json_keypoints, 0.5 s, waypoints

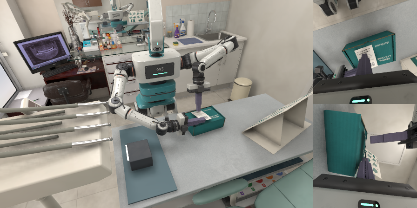R 503 157 94, -10 99 -10, -1 10 99, 0. L 419 169 111, 26 -2 -97, 8 100 0, 0. Base. Camera 1159 -260 742, -80 18 -58, 24 97 -4
{"right": {"points": [514.2, 38.6, 106.3, 502.7, 156.4, 83.9, 502.5, 158.4, 104.1]}, "left": {"points": [388.1, 171.8, 227.2, 419.7, 179.2, 111.2, 418.2, 159.3, 111.2]}, "base": [0.0, 0.0, 0.000]}

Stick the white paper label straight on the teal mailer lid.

{"right": {"points": [515.2, 38.7, 107.0, 503.4, 155.7, 78.0, 503.1, 159.2, 111.1]}, "left": {"points": [388.0, 171.4, 199.2, 419.7, 179.0, 83.2, 418.1, 158.6, 83.3]}}
